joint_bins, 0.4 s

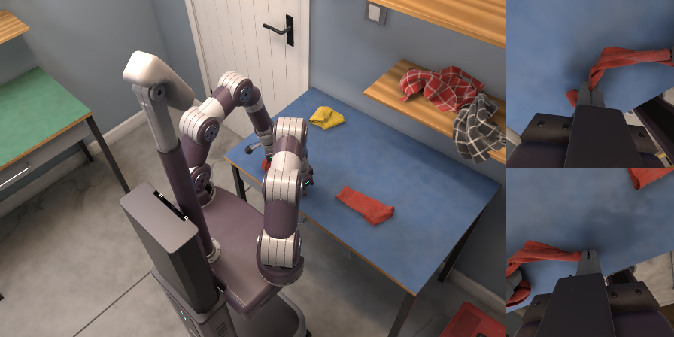R joints -35 39 28 89 -12 21 62, 412 35 782, 9 -3 -100, -27 -96 1, 2. L joints 4 30 37 97 42 10 -92, 445 191 784, 16 -11 -98, -72 -69 -4, 6. Torso joints 661. Base. Camera -319 -602 2066, 40 51 -76, 71 -70 -9

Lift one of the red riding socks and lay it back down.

128 128 128 128 128 128 128 2 128 128 128 128 128 128 128 11 128 110 128 128
